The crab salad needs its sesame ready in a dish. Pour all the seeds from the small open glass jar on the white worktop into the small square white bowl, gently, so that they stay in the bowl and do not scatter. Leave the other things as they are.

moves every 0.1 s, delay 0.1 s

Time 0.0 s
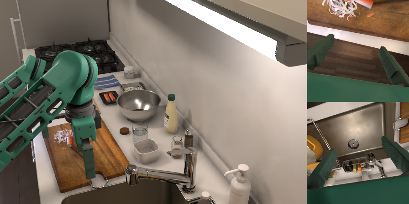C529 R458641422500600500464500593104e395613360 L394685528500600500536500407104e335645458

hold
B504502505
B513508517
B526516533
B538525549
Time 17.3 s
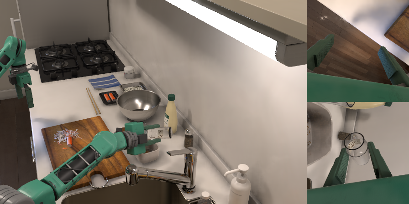C529 R506685524573524564497407537043e411662403 L357685581500600500566500425104e326646495

R510505496526512530500
R509504496526512530500
R509505496526513530500
R509506496526514529500
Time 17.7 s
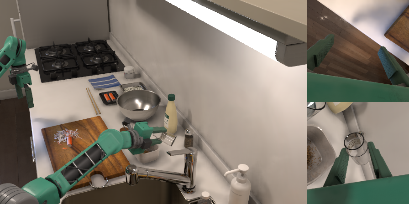C529 R510687522571533562545411496043e414662404 L357685581500600500566500425104e326646495

R510507497525515529500
R510506498525515528500
R511507499524516528500
R513508501523516527500
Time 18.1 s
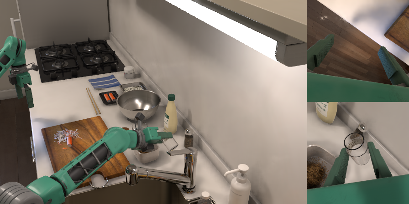C529 R513690521569539561569438462043e416662405 L357685581500600500566500425104e326646495

R515509504521516526500
R517511506520516524500
R515514507516513520500
R513516507513511516500
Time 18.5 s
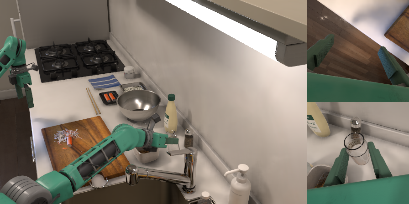C529 R519693523567546558572479434043e421660410 L357685581500600500566500425104e326646495

R509517505508507510500
R506515504504504505500
R503511502
R501505501
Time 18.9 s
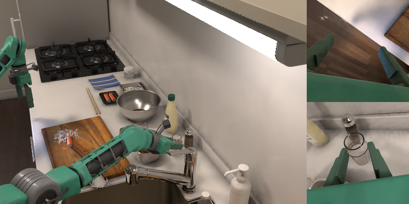C529 R523700525565550557566500425043e425658414 L357684581500600500566500425104e326646495

hold
R500500500
hold
hold
R500500500500500500517
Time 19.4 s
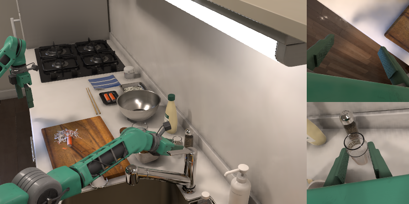C529 R523701525565550557566500425043e425658414 L357685581500600500566500425104e326646495

hold
hold
hold
hold
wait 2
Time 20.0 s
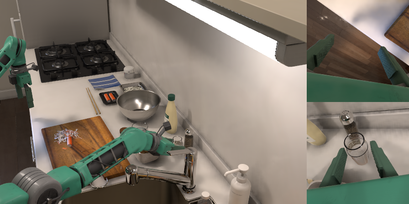C529 R523701525565550557566500425058e425658414 L357685581500600500566500425104e326646495

hold
R499499499
R497498497
R493495494
R489492491
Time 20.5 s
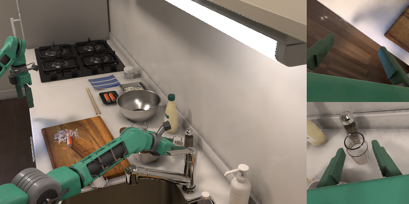C529 R523701525565550557566500425060e425658414 L357685581500600500566500425104e326646495

R485486487
R481482484
R478477481
R475473479
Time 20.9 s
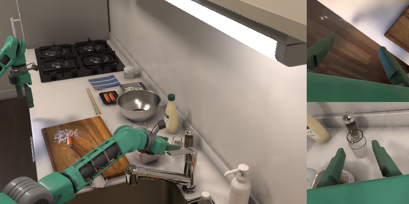C529 R518696520565550557566500425060e420662408 L357684581500600500566500425104e326646495

R476471479
R477473481
R482477485
R487484490
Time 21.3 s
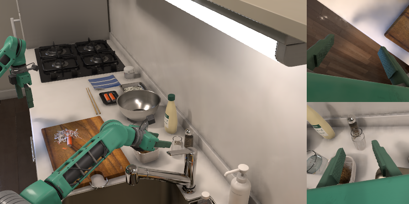C529 R508685512565550557566500425060e412665399 L357685581500600500566500425104e326646495

R493491494
hold
hold
hold
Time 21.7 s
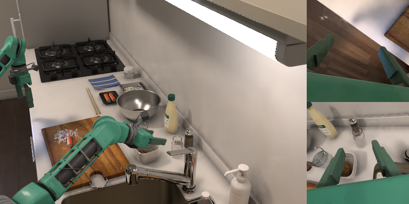C529 R505681509565550557566500425060e410665396 L357685581500600500566500425104e326646495

hold
hold
hold
hold
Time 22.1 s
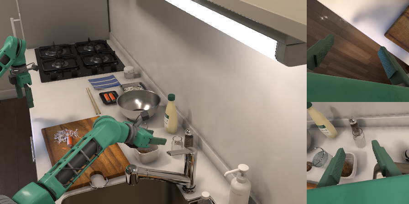C529 R505681509565550557566500425060e410665396 L357685581500600500566500425104e326646495

hold
hold
hold
hold
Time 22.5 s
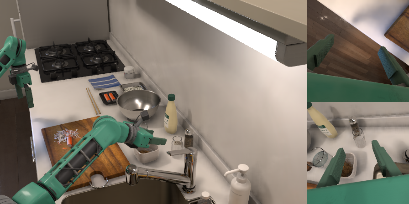C529 R505681509565550557566500425060e410665396 L357685581500600500566500425104e326646495

done
